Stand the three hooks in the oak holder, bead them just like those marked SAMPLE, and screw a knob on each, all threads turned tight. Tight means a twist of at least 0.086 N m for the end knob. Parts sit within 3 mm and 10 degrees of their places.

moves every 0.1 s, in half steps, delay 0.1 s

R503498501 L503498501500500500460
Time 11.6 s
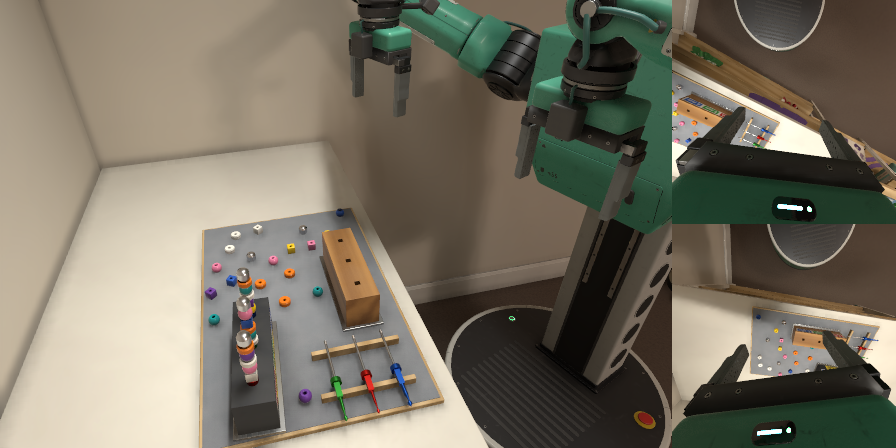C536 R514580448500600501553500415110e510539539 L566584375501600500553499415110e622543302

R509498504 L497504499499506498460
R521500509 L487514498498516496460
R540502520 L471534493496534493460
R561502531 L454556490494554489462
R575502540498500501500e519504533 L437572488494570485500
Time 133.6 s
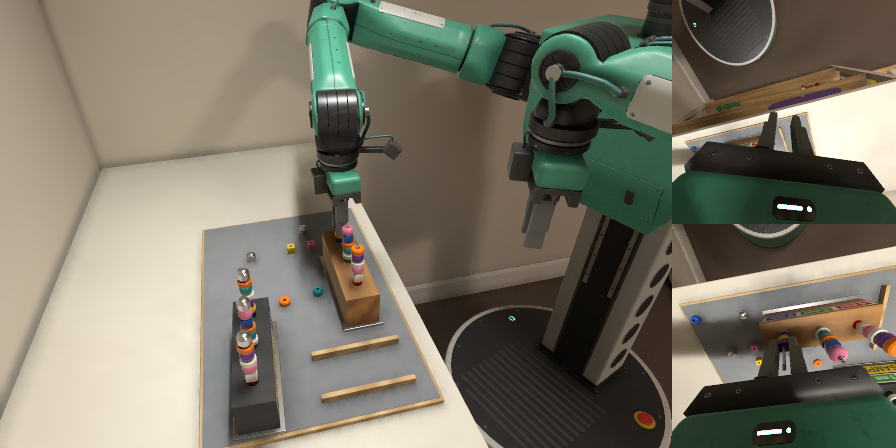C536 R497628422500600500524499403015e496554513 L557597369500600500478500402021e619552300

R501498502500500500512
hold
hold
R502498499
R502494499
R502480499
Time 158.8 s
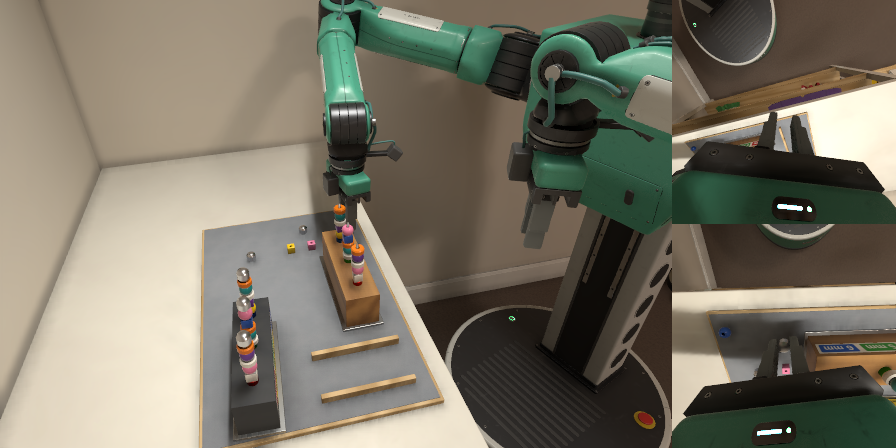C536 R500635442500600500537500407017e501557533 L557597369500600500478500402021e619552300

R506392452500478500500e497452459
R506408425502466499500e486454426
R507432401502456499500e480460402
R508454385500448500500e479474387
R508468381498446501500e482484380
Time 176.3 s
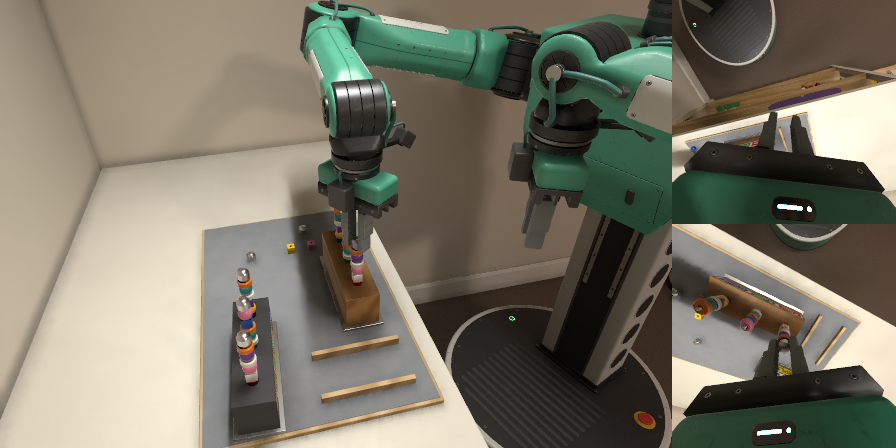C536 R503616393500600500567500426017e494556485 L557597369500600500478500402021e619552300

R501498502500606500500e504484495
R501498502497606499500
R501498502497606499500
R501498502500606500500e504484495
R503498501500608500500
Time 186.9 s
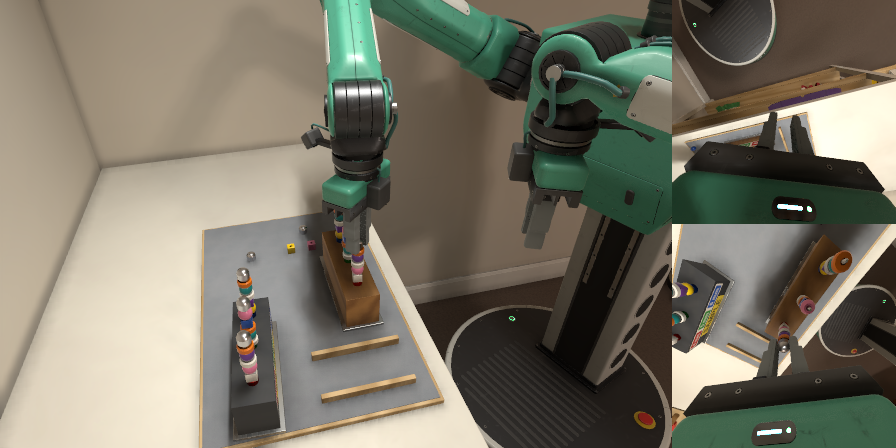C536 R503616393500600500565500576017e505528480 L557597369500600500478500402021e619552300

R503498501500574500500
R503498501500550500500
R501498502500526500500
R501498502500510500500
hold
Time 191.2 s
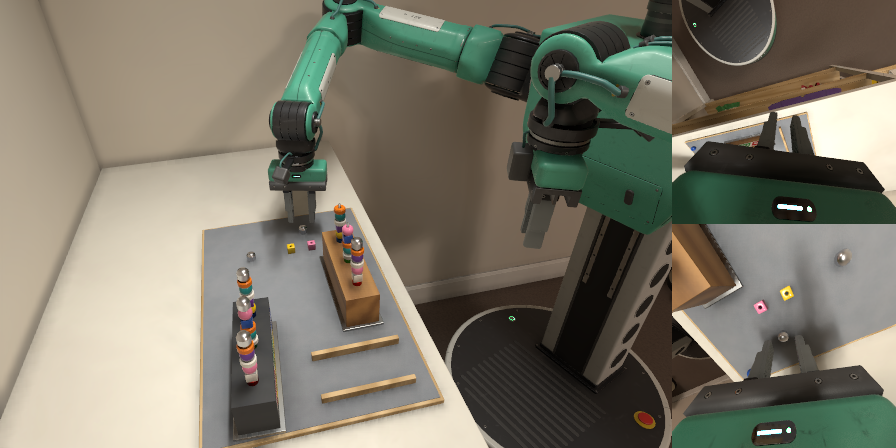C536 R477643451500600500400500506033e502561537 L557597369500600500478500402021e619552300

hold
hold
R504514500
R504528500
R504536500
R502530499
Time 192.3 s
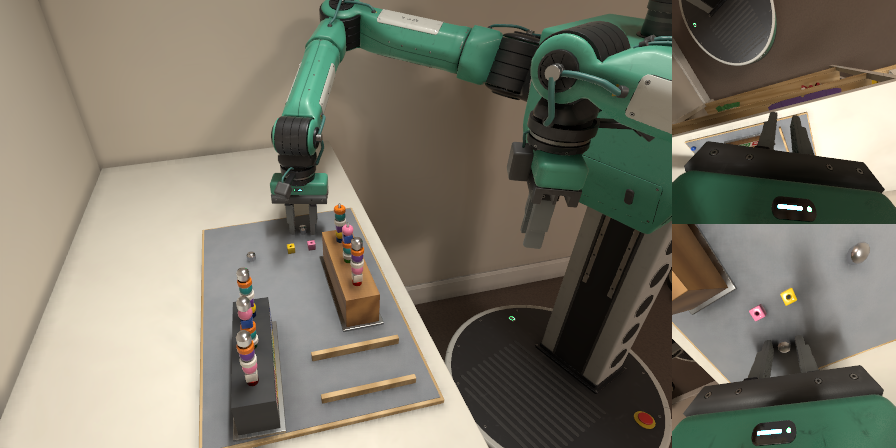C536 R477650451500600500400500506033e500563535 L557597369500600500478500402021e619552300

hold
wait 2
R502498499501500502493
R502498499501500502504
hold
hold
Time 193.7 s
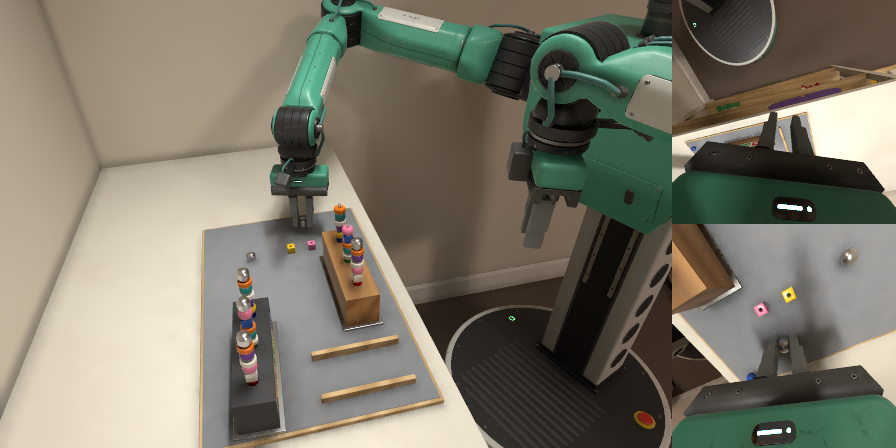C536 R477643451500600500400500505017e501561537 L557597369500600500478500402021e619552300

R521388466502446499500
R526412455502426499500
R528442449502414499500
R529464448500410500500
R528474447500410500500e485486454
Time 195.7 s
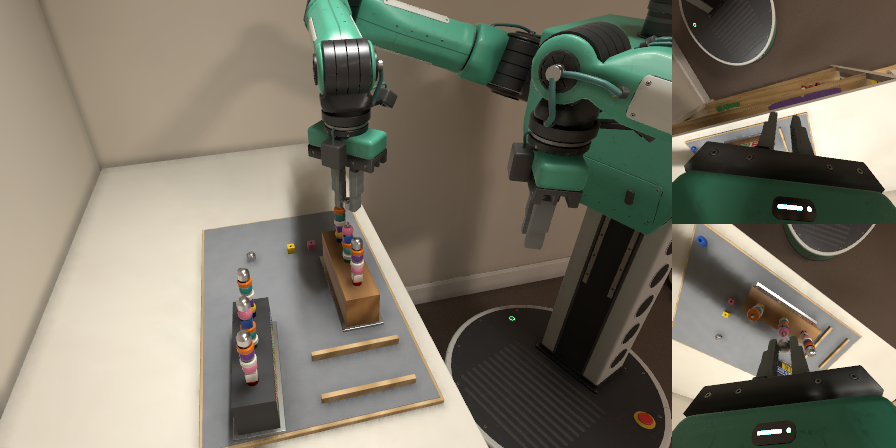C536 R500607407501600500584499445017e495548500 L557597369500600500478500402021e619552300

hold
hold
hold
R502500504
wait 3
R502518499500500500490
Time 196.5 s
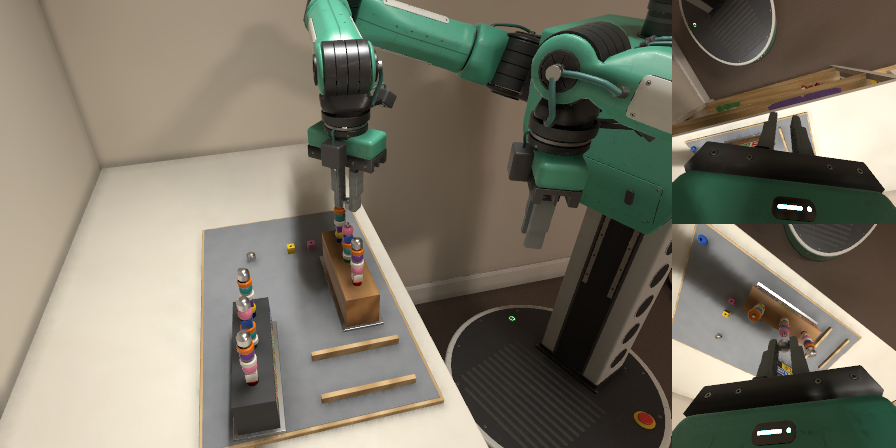C536 R500607408501600500584499445017e495548501 L557597369500600500478500402021e619552300

R502534499
R502528499
hold
hold
R503498501
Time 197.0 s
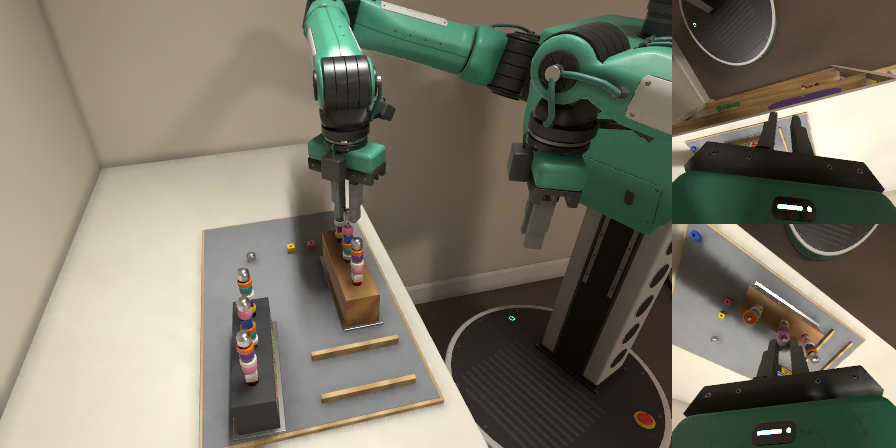C536 R500612407501600500584499445017e495551500 L557597369500600500478500402021e619552300

hold
hold
R501500502
R501502502
R503506501
R503510501
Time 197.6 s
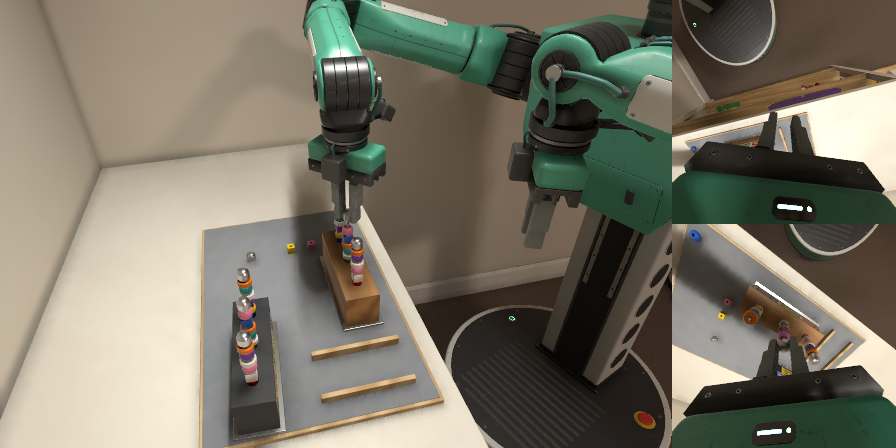C536 R500613407501600500584499445017e495551500 L557597369500600500478500402021e619552300

R503510501
R501510502
R501508502
hold
hold
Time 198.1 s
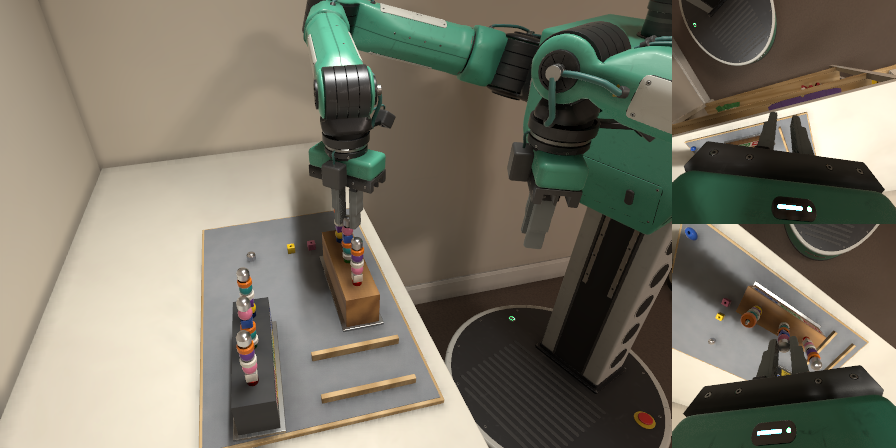C536 R500615407501600500584499445017e494552500 L557597369500600500478500402021e619552300

R503500501500544500500e503490496
R503500501500590500500
R502500499500610500500
R502500499500612500500e504484495
R502500499498612501500
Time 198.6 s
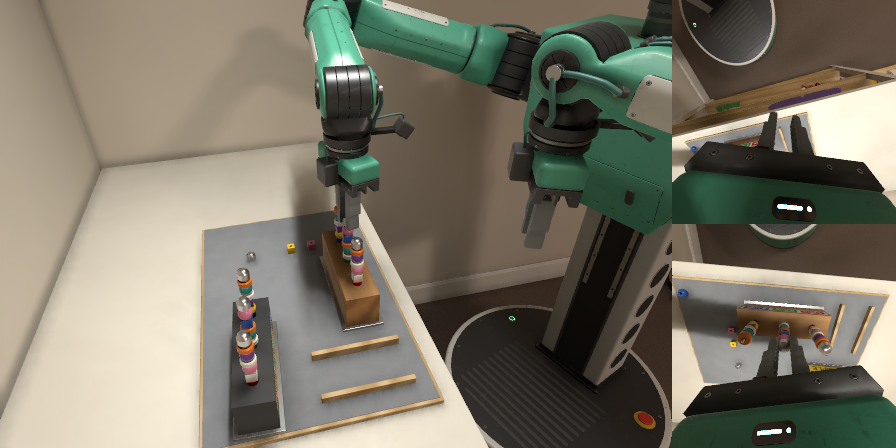C536 R500615407500600500528500404017e495549500 L557597369500600500478500402021e619552300

R503500501498612501500e507478496
R503500501497610499500
R502500499499610498500
R502500499499612498500e506482490
R502500499499612498500
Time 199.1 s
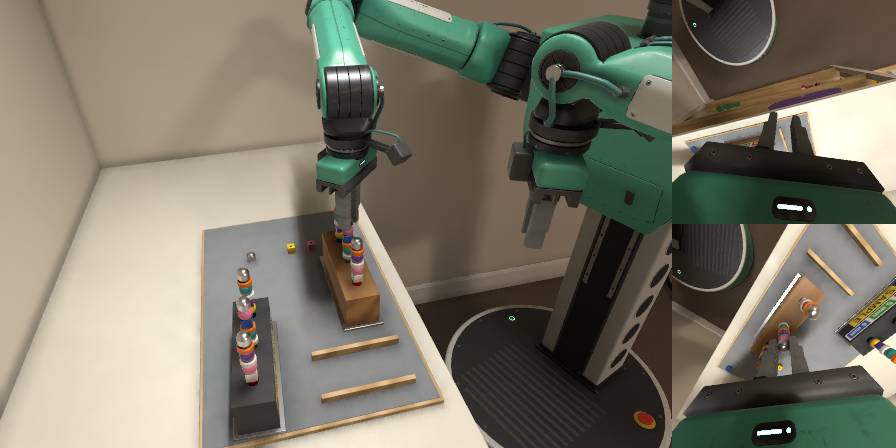C536 R500615407500600500434500425017e497544499 L557597369500600500478500402021e619552300

R501500502498610501500e508478494
R500500500498610501500
R502500499499612498500e511476490
R502500499499612498500
R501500502500610500500
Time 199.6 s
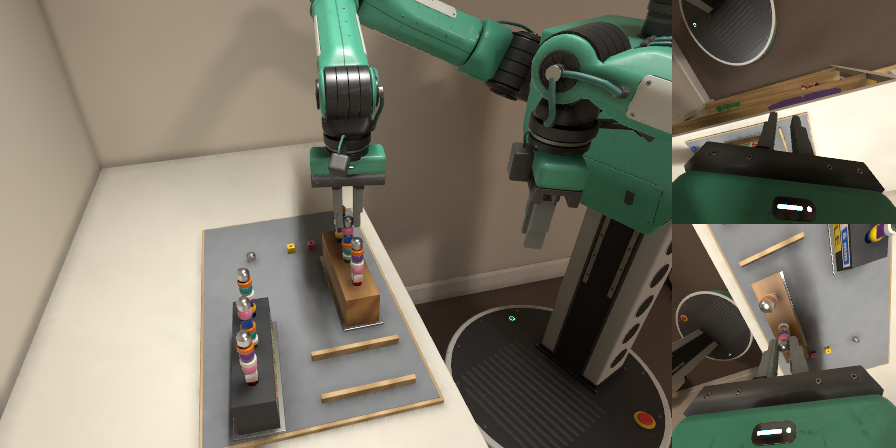C536 R500615407500600500401500517017e500537497 L557597369500600500478500402021e619552301

R501500502500610500500e510476488
R503500501500610500500
R503500501500612500500
R503500501499610498500e515472485
R501500502497612499500
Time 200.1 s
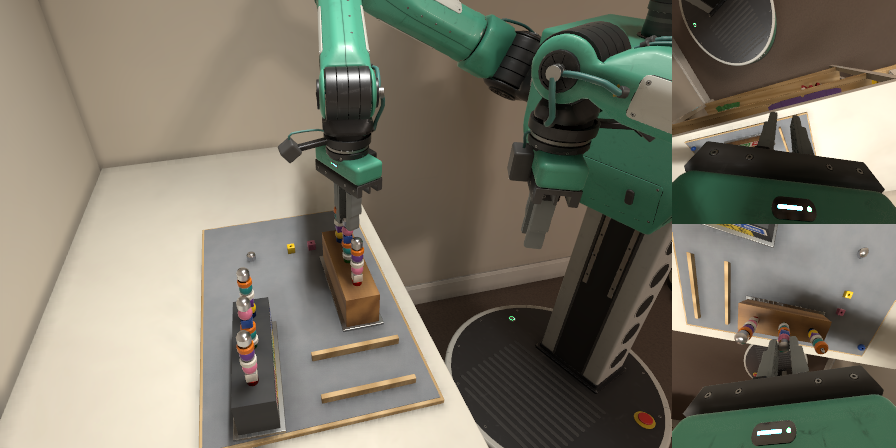C536 R500615407500600500460500592017e503530495 L557597369500600500478500402021e619552300

R501500502500612500500e503494494
R503500501500610500500e496506497
R501500502499612498500e495512498
R503500501499612498500
R503500501499612498500
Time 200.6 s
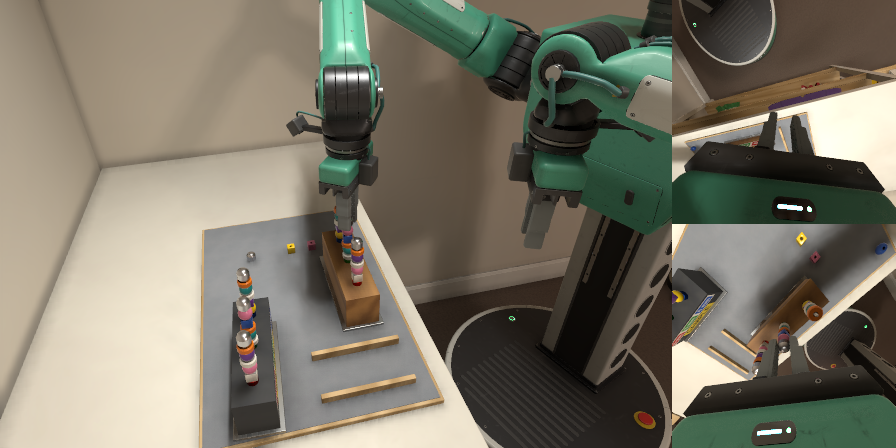C536 R500615407500600500556500583017e504528495 L557597369500600500478500402021e619552300

R503500501500604500500
R503500501500566500500
hold
hold
hold
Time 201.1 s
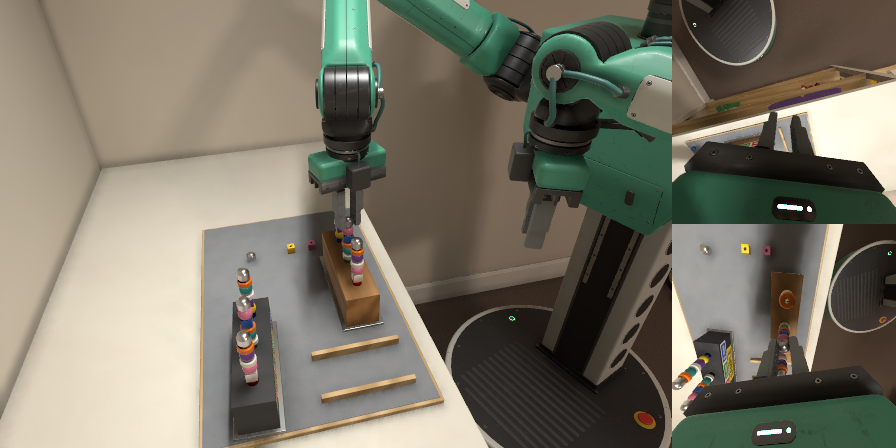C536 R500615407500600501589500545017e507524493 L557597369500600500478500402021e619552301

R501498502500500500500
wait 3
R503498501500500500510
R503498501500500500509
hold
hold
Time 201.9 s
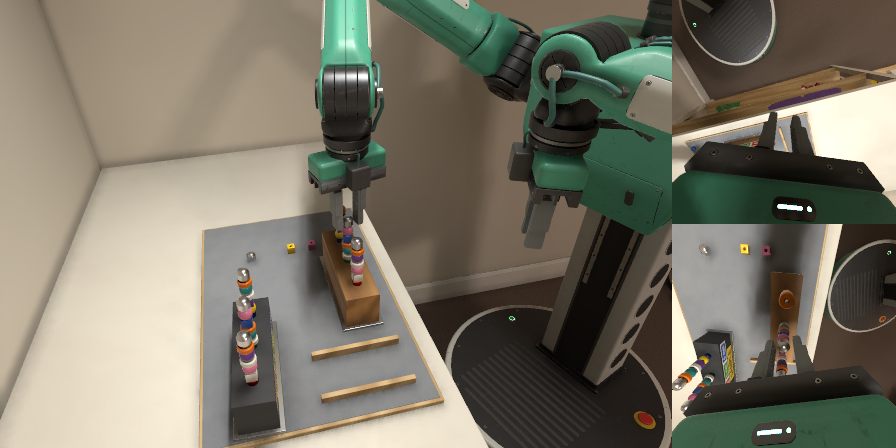C536 R500615407500600501589500545026e507524493 L557597369500600500478500402021e619552301

R501498502500482500500
R501500502500440500500
R501500502500406500500
R501500502498390501500
R503498501499388503500
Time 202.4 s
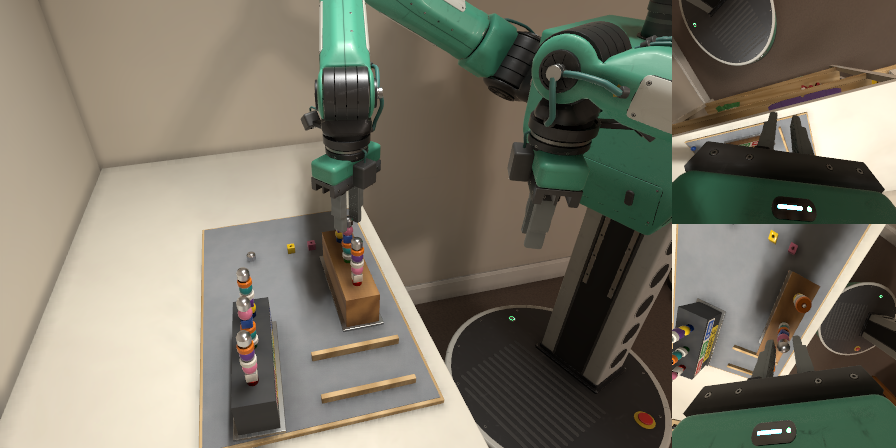C536 R500616407500600500550500587026e503530496 L557597369500600500478500402021e619552300

R503500501501388502500e485528506
R502498499501388502500
R500498500500388500500
R501498502500388500500
R501500502501388502500e488526504
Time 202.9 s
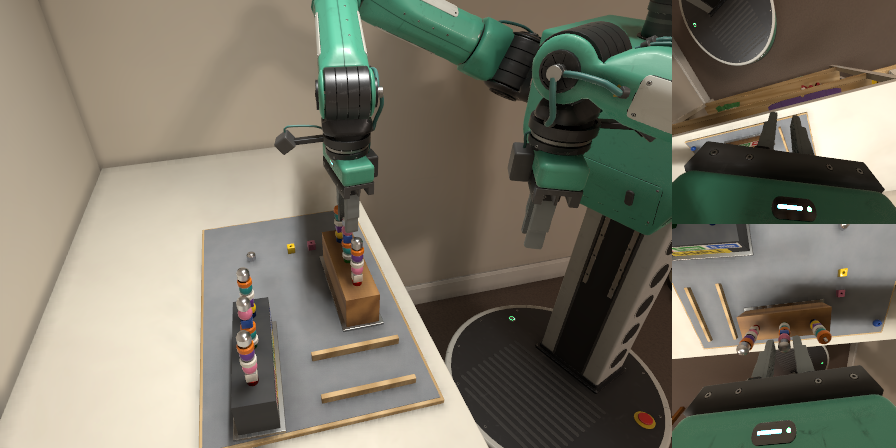C536 R500616407500600500453500588026e499538498 L557597369500600500478500402021e619552300

R503498501499388503500
R504498500500388500500
R503498501500390500500e491524500
R501500502501388502500
R503498501501388502500
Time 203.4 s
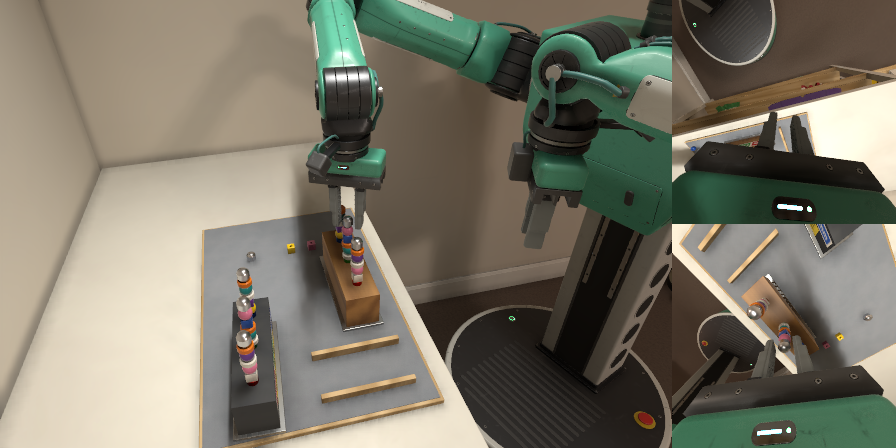C536 R500616407500600500400500506026e497544499 L557597369500600500478500402021e619552301

R503498501501388502500e491522500
R501498502500388500500
R501498502500388500500
R503500501500390500500e495518498
R502498499501390502500
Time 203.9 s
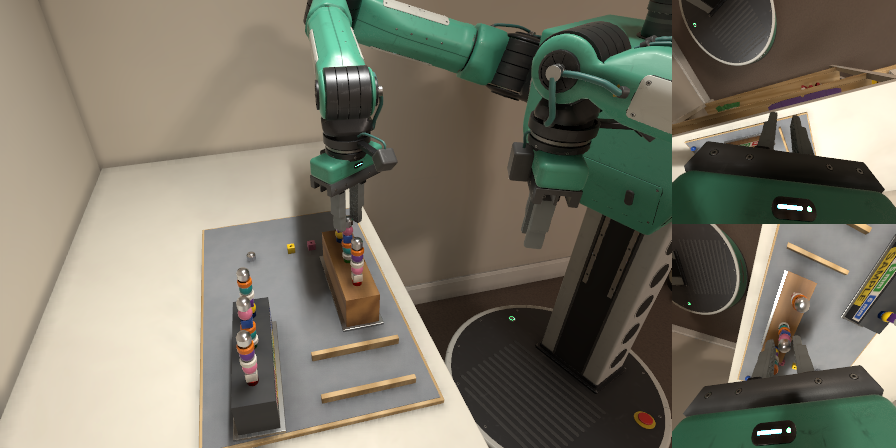C536 R500616407500600500442500418026e495549500 L557597369500600500478500402021e619552300

R503498501501388502500
R501500502501388502500
R501500502500388500500e495518498
R501498502500388500500
R503496501501398502500
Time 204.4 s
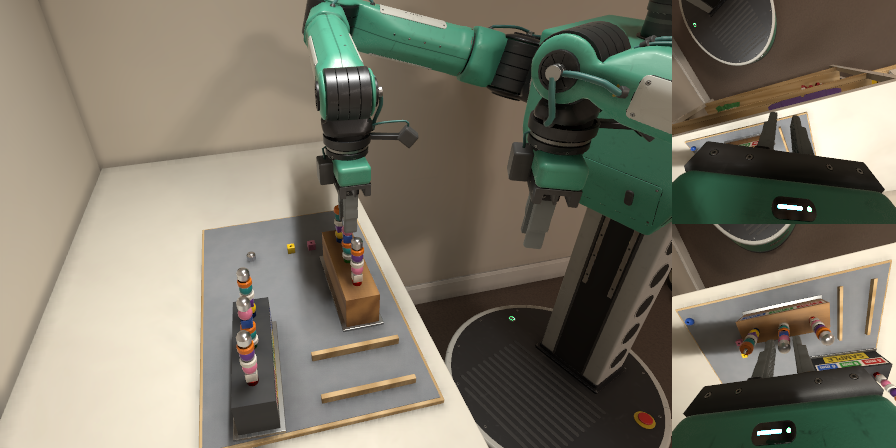C536 R500615407500600500539500408026e494554500 L557597369500600500478500402021e619552300

R503498501501426502500
R502500499500456500474
R501498502500480500500
R501498502
hold
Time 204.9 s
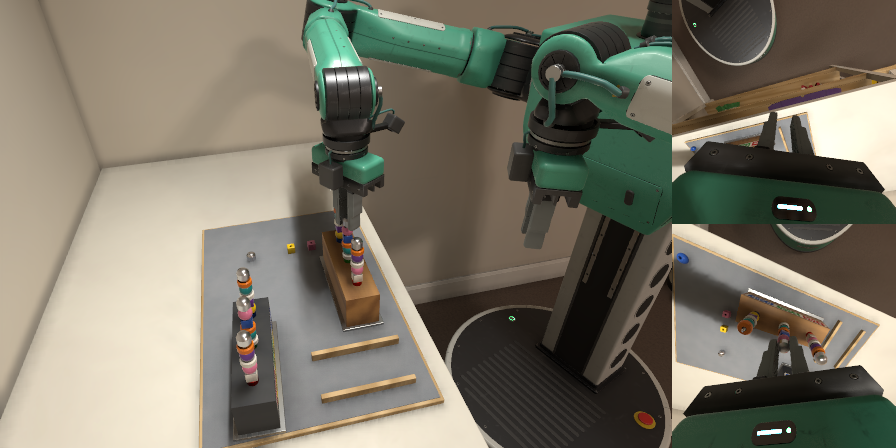C536 R500616407500600500571500429017e493556500 L557597369500600500478500402021e619552300

hold
R503498501
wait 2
R503498501500546500500e503488496
R503498501500594500500
R503498501500614500500
R501498502499614498500e504484495
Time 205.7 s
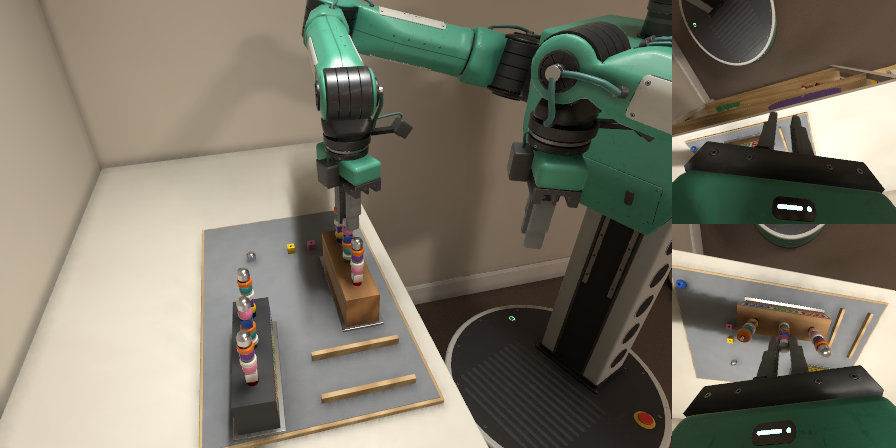C536 R500616407500600500544500410017e494554500 L557597369500600500478500402021e619552300

R501498502499614498500
R503498501499616498500
R503498501500616500500e504482495
R503498501500616500500
R503498501500616500500
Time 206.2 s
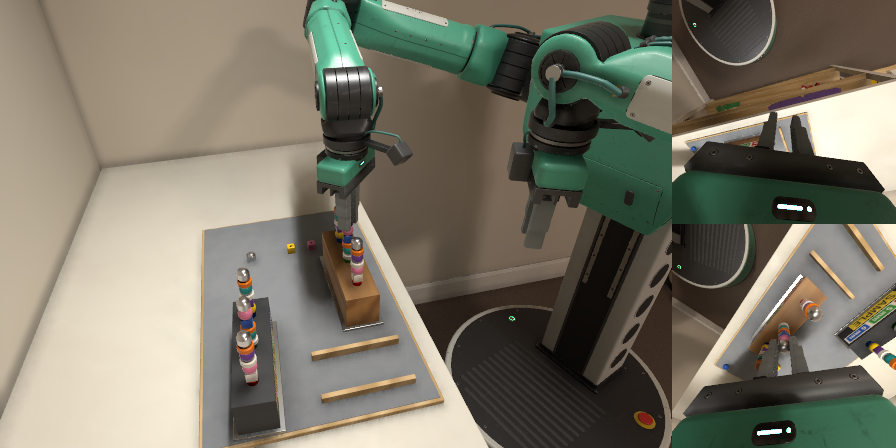C536 R500616407500600500437500423017e495548499 L557597369500600500478500402021e619552300

R503498501499614498500e507480496
R503498501499614498500
R503498501500616500500
R503498501500616500500e507480492
R503498501499614498500
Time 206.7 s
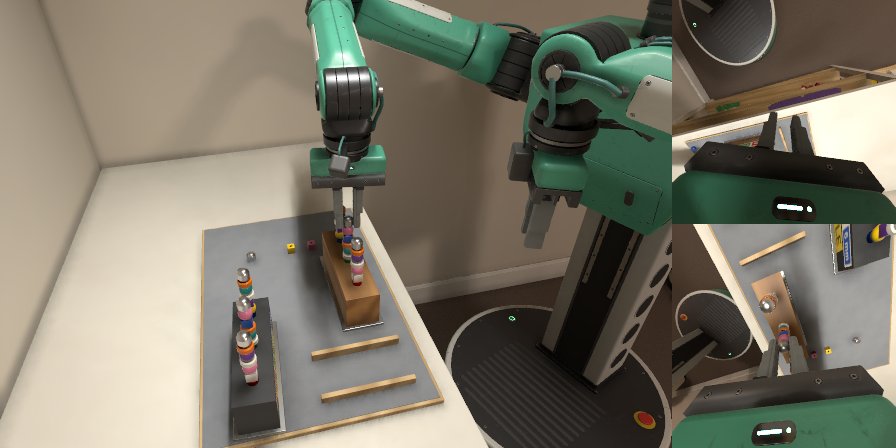C536 R500616407500600500400500506017e497544499 L557597369500600500478500402021e619552301

R503498501499614498500e510476493
R503498501499616498500
R502498499500614500500
R503498501500616500500e511474490
R503498501497616499500
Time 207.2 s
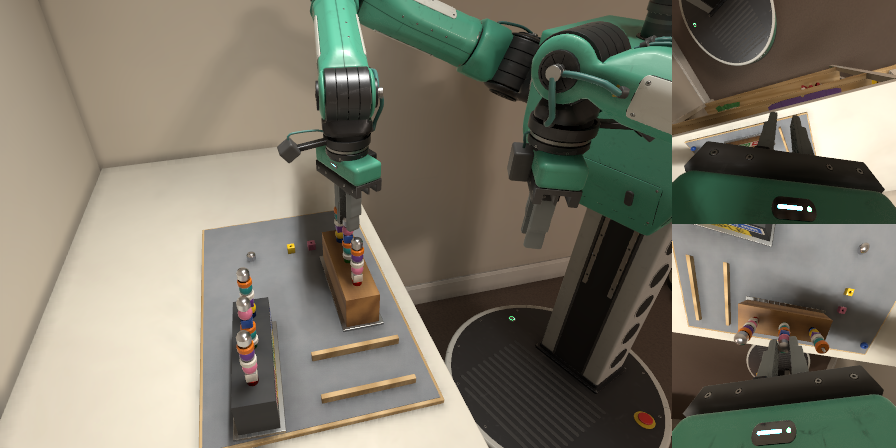C536 R500616407500600500464500593017e500536497 L557597369500600500478500402021e619552301

R503498501499614498500
R502498499499614498500e515470485
R502498499500616500500
R503498501500614500500
R503498501499608498500
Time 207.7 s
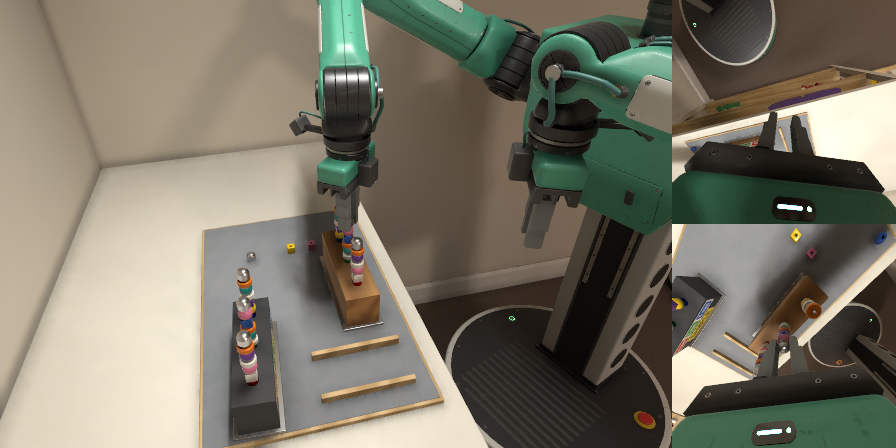C536 R500616407500600500554500584017e504529495 L557597369500600500478500402021e619552301

R501498502499568498500
R501498502500526500500
hold
hold
R503498501500500500510
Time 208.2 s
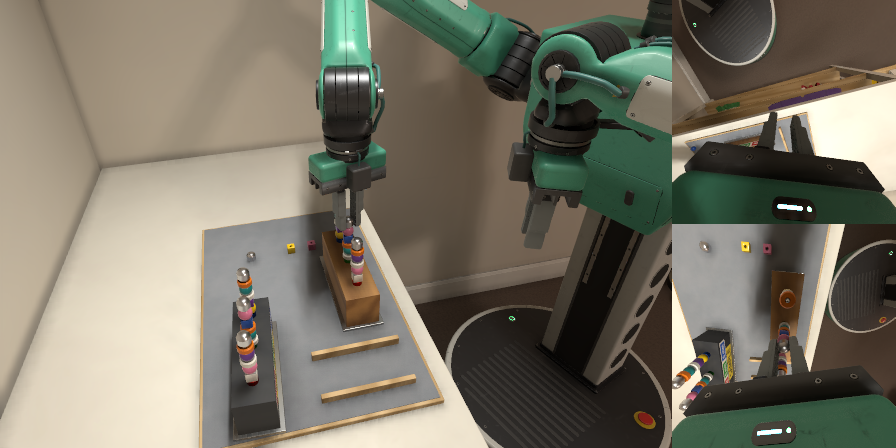C536 R500616407500600500589500546017e506526494 L557597369500600500478500402021e619552300

hold
hold
R501498502
R501498502500492500500
R501498502500454500500
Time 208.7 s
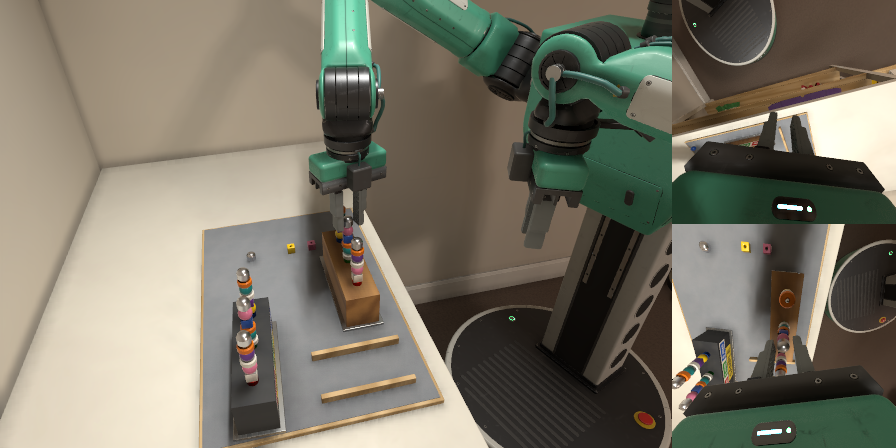C536 R500616407500600500588500548027e506526494 L557597369500600500478500402021e619552300

R501498502501412502500e485526506
R501498502501392502500
R503498501501388502500
R503500501500386500500
R501498502500386500500e485530506
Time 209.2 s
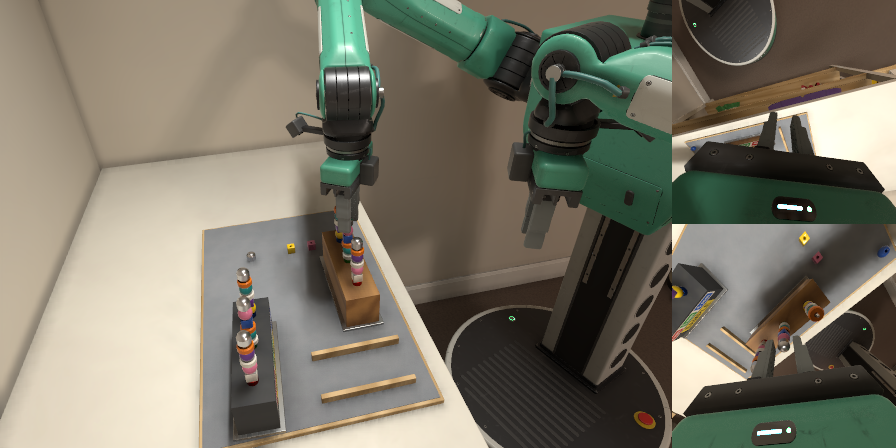C536 R500616407500600500526500597027e502532496 L557597369500600500478500402021e619552300

R501498502501386502500
R503498501501386502500
R503498501500384500500
R500498500500386500500e488526504
R501500502499388503500
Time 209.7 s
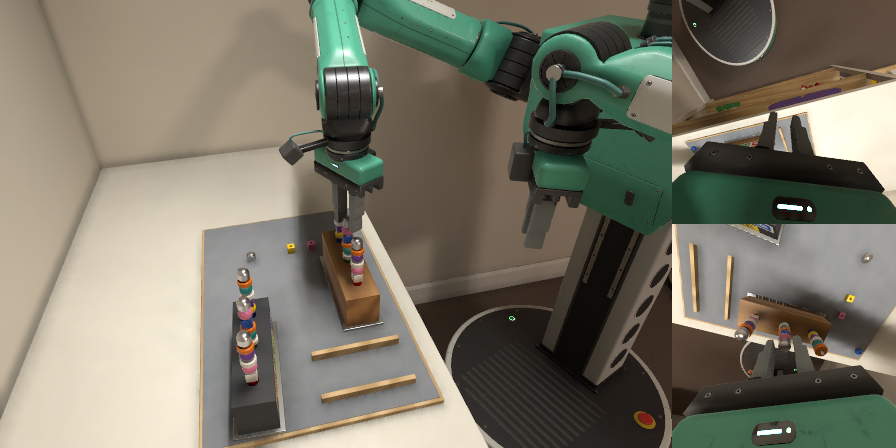C536 R500616407500600500430500571027e499540498 L557597369500600500478500402021e619552300

R503498501499386503500
R503498501500386500500e491524500
R500498500500386500500
R501500502501386502500
R503500501501386502500
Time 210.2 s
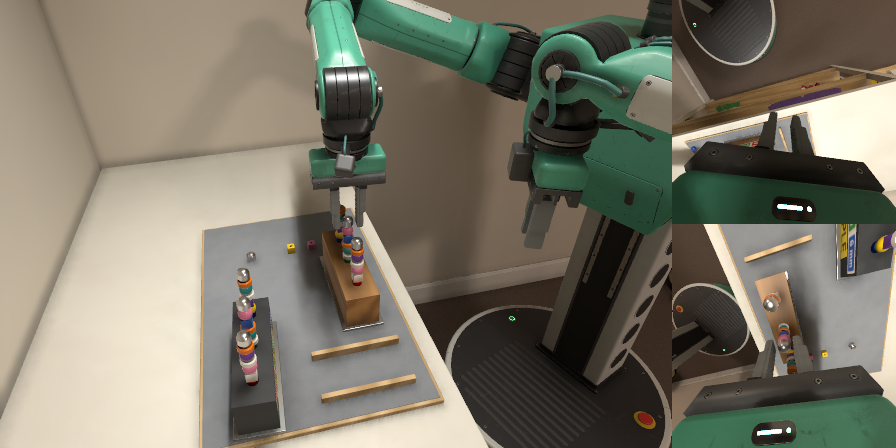C536 R500616407500600500406500466027e496547499 L557597369500600500478500402021e619552300

R503498501501386502500e495518498
R503498501500388500500
R503498501500388500500
R501500502501386502500e494520497
R501498502501384502500
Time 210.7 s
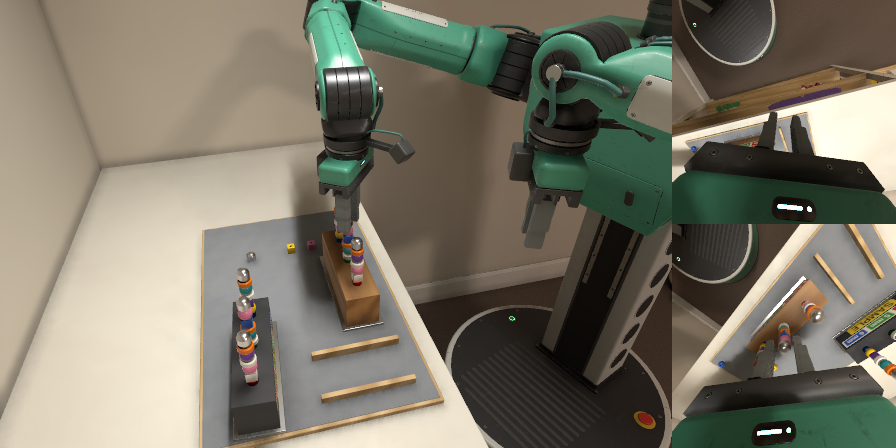C536 R500616407500600500480500402027e495552500 L557597369500600500478500402021e619552301

R503498501501386502500
R501498502501386502500e496514497
R501498502500392500500
R503498501500416500500
R503500501500446500473
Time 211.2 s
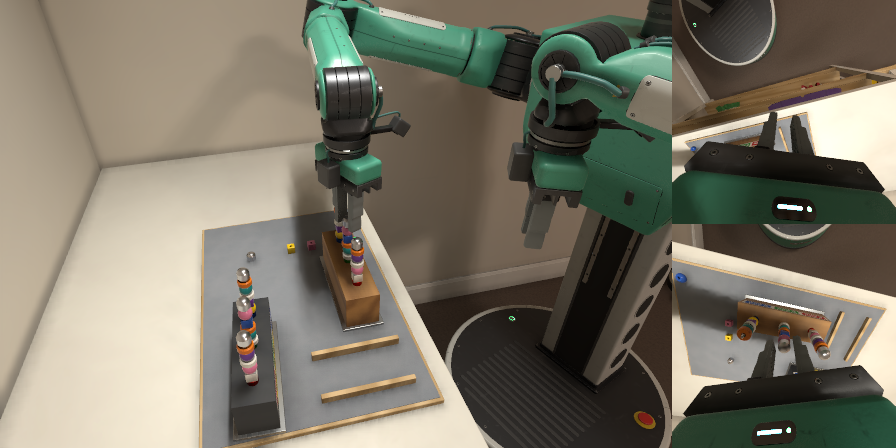C536 R500616407500600500568500427027e494556500 L557597369500600500478500402021e619552301

R503498501501474502500
hold
hold
hold
hold
R500498500500544500500
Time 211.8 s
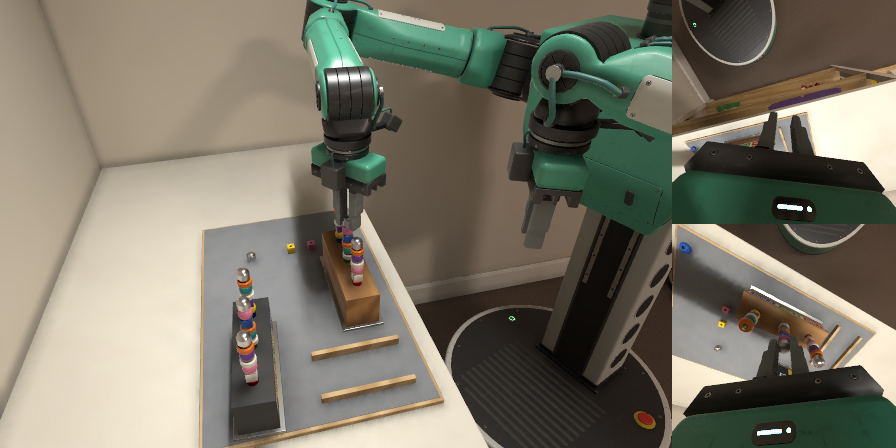C536 R500616407500600500576500435017e493556500 L557597369500600500478500402021e619552301

R500498500499588498500e503488496
R501498502499606498500
R503498501500606500500
R503498501500608500500e504484495
R503498501500610500500
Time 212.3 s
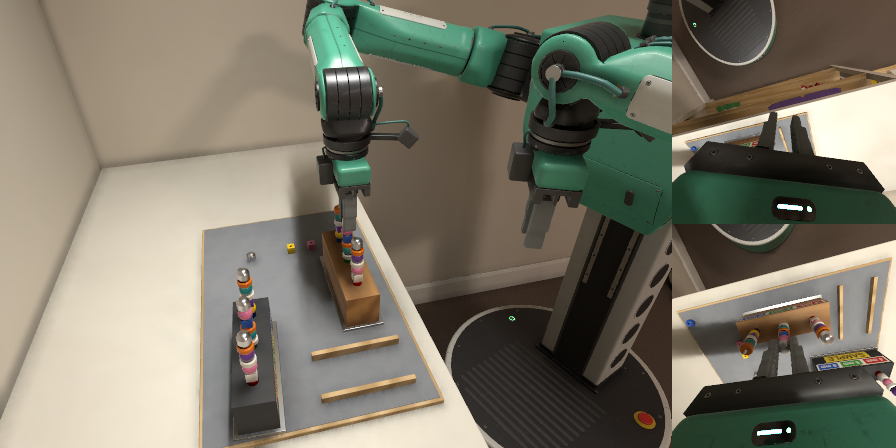C536 R500616407500600500498500400017e494552500 L557597369500600500478500402021e619552301

R501498502499610498500
R503498501499608498500e504482495
R503498501500606500500
R503498501500606500500
R503498501500608500500e504486495
